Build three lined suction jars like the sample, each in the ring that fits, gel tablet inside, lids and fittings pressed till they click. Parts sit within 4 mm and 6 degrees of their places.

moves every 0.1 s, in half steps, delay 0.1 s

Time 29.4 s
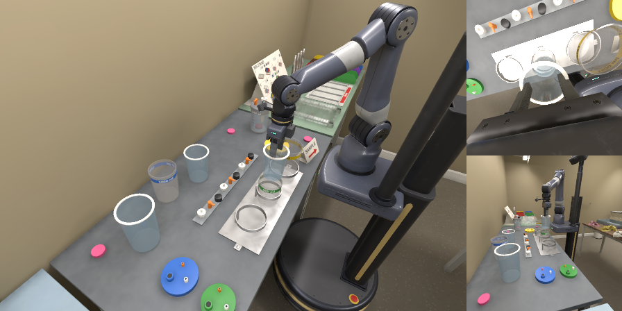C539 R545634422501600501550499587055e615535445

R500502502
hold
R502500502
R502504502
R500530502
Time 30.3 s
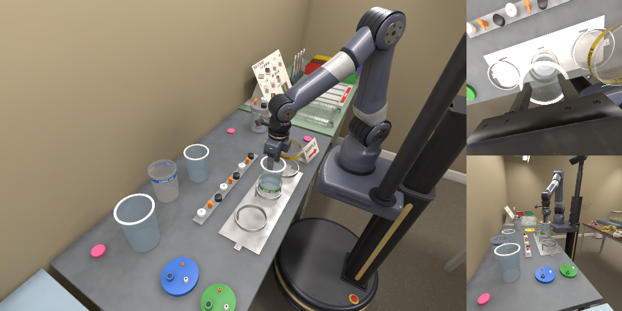C539 R544651422501600501550499587055e607537443

R502582502
R502554502
R502528500500500500490
hold
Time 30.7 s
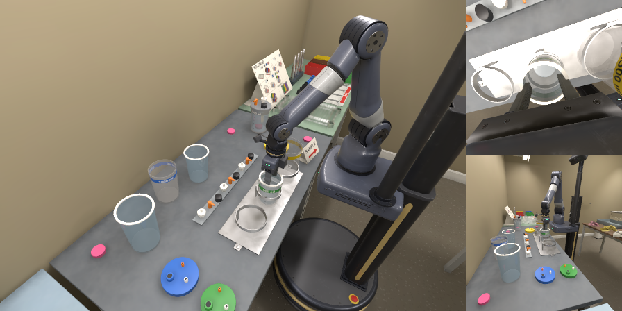C539 R544666422500600500550500587055e596542439

R502500502500500500496
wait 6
R502500502
hold
hold
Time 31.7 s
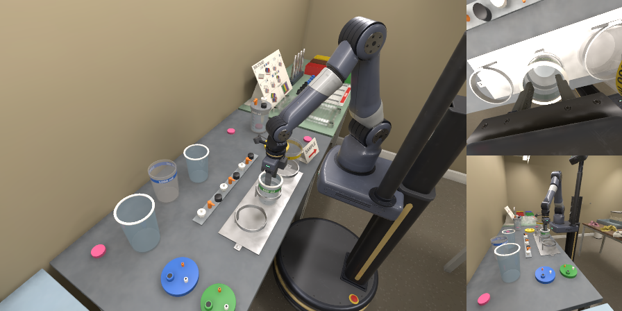C539 R544667422500600500550500587047e595543439

R502498502
R502494502
R502468502
R501444504
R497448518
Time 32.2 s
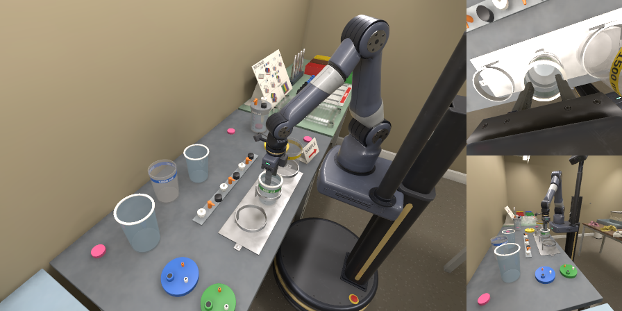C539 R544663422500600500550500587047e596542440

R492466535
R481484564
R473494587502500500503
R474502589
